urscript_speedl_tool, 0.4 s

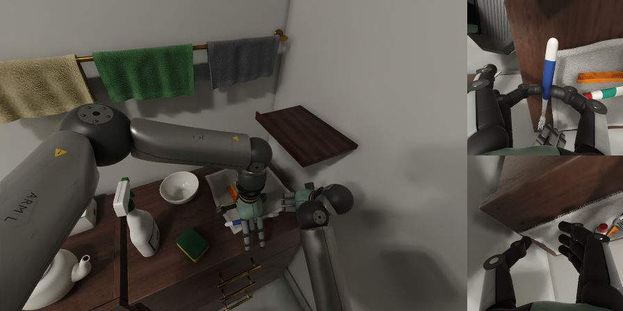R 224 605 408, -16 84 52, -99 -13 -10, 45, tips 0 -32 145, 23 30 147, 0 30 146, -23 30 147. L 41 586 323, -1 100 1, -27 -2 96, 7, tips 0 16 129, 23 -83 143, 0 -10 131, -23 -87 141. Base. Head -8 42. Camera 657, 0 67 74, 100 0 0

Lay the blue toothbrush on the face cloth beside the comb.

speedl(in_tool([0.000, 0.000, 0.000, 0.00, 0.00, 0.00]), a=5) # right
rq_move(165) # right
set_thumb([0.000, 0.000, 0.000]) # right
set_index([0.000, 0.000, 0.000]) # right
set_middle([0.000, 0.000, 0.000]) # right
set_ring([0.000, 0.000, 0.000]) # right
speedl(in_tool([0.006, 0.055, -0.010, -0.03, 0.00, 0.52]), a=5) # left
rq_move(255) # left
set_thumb([0.000, 0.000, 0.000]) # left
set_index([0.000, 0.000, 0.000]) # left
set_middle([0.000, 0.000, 0.000]) # left
set_ring([0.000, 0.000, 0.000]) # left
set_base([0.000, 0.000, 0.000])
set_head([0.00, 0.00])
